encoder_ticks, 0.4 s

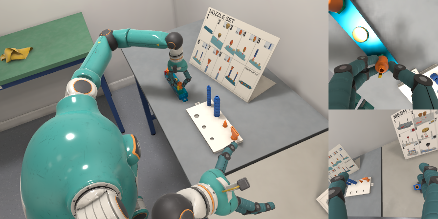R joints 25 79 51 139 -90 89 -26, 387 -320 329, 83 25 -50, 2 -91 -42, 126, tips 0 -75 146, 12 74 147, -12 74 147. L joints 80 82 -57 105 -86 91 3, 473 329 68, 0 0 -100, 77 -64 0, 14, tips 0 15 145, 12 -17 146, -12 -15 146. Torso joints 447. Base. Camera 175 -558 885, 15 68 -72, 92 -36 -14
2334,2950,2630,3627,1027,3057,1754,126,0,-75,146,12,74,147,-12,74,147,2963,2977,1403,3239,1072,3082,2081,14,0,15,145,12,-17,146,-12,-15,146,447,0,0,2048

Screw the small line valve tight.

2334,2951,2629,3627,1027,3056,1754,126,0,-75,146,12,74,147,-12,74,147,2947,2972,1425,3237,1068,3092,1497,0,0,-6,135,12,1,139,-12,3,138,447,0,0,2048
